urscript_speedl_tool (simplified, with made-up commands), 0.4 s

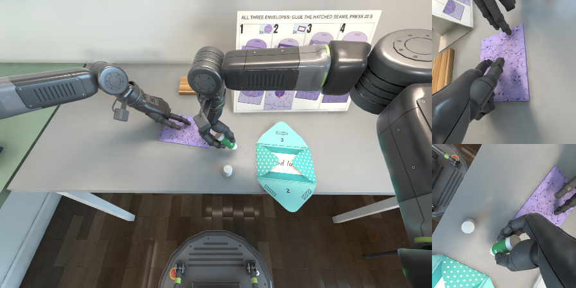R 37 434 284, 67 74 -9, -73 67 11, 16, tips 15 36 125, 24 68 125, 5 67 124, -19 138 104, -36 119 90. L -192 491 368, -18 98 -6, -94 -19 -30, 0, tips 56 -104 74, 26 -145 95, 5 -40 64, -10 -37 59, -29 -36 55. Base. Head 0 49. Camera 494, 0 85 53, 100 0 0

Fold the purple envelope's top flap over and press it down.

right: speedl(in_tool([0.000, 0.000, 0.000, 0.00, 0.00, 0.00]), a=5)
right: rq_move(251)
right: set_thumb([0.000, 0.000, 0.000])
right: set_index([0.000, 0.000, 0.000])
right: set_middle([0.000, 0.000, 0.000])
right: set_ring([0.000, 0.000, 0.000])
right: set_little([0.000, 0.000, 0.000])
left: speedl(in_tool([-0.002, -0.001, 0.001, 0.00, 0.00, 0.00]), a=5)
left: rq_move(254)
left: set_thumb([0.000, 0.000, 0.000])
left: set_index([0.000, -0.003, -0.002])
left: set_middle([0.000, 0.000, 0.000])
left: set_ring([0.000, 0.000, 0.000])
left: set_little([0.000, 0.000, 0.000])
set_base([0.000, 0.000, 0.000])
set_head([0.00, 0.00])
